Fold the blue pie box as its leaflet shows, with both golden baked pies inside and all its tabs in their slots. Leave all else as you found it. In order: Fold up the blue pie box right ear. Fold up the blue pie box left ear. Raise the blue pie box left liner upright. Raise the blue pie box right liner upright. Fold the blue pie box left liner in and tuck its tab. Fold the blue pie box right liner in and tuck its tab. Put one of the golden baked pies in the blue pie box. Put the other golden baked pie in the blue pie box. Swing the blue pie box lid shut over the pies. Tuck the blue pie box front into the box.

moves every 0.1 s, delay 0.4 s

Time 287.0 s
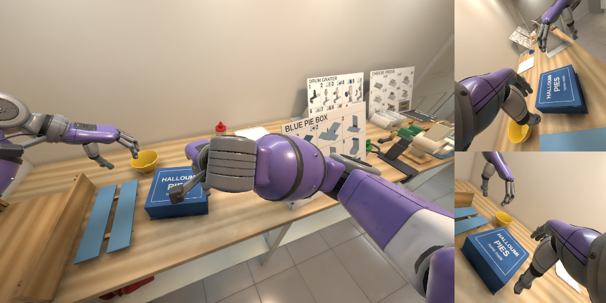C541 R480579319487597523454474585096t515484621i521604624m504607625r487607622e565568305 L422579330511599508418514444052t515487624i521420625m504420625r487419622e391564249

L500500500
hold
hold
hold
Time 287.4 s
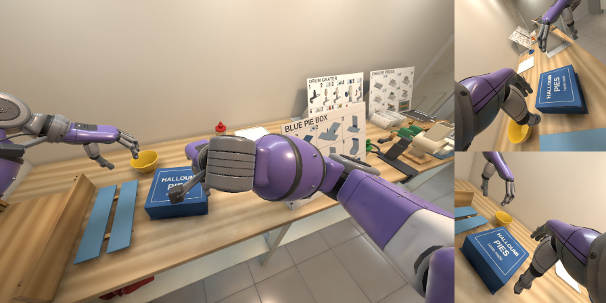C541 R480579319488597523454474585096t515484621i521604624m504607625r487607622e565568305 L422579331511599508418514444052t515487624i521420625m504420625r487419622e392564249

hold
hold
hold
hold
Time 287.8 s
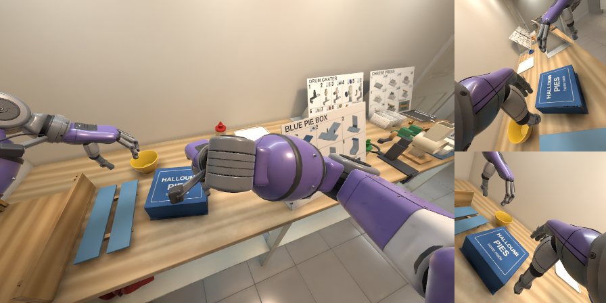C541 R480579319488597523454474585096t515484621i521604624m504607625r487607622e565568305 L422579331511599508418514444052t515487624i521420625m504420625r487419622e391564249

hold
hold
hold
hold
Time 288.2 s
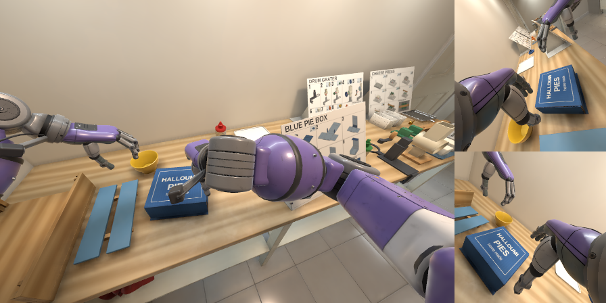C541 R480579319488597523454474585096t515484621i521604624m504607625r487607622e565568305 L422579331511599508418514444052t515487624i521420625m504420625r487419622e391564249

done
